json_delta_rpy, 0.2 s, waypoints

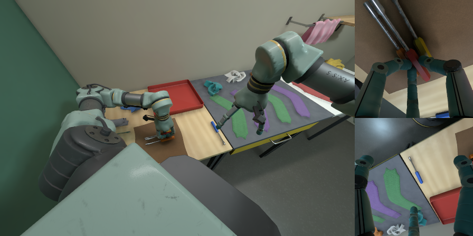R 449 55 231, 0 0 -100, 0 100 0, 142, tips 0 -82 147, 71 41 147, -71 41 147. L 306 319 37, 0 0 -100, 54 84 0, 11, tips 0 18 145, 7 -9 142, -8 -9 142. Base. Camera 85 52 589, 49 41 -77, 64 -77 0

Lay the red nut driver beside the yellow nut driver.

{"right": {"position": {"x": -0.1, "y": 0.0, "z": 0.0}, "rotation": {"roll": 0.1, "pitch": -0.1, "yaw": 0.0}}, "left": {"position": {"x": 0.3, "y": 0.3, "z": -4.1}, "grip": 0.00, "thumb": {"thumb_x": 0.0, "thumb_y": -10.6, "thumb_z": -4.8}, "index": {"index_x": -4.6, "index_y": 7.6, "index_z": -4.7}, "middle": {"middle_x": 5.5, "middle_y": 7.7, "middle_z": -4.7}}, "base": {"forward": 0.1, "left": -0.1, "turn_left": 0.0}}
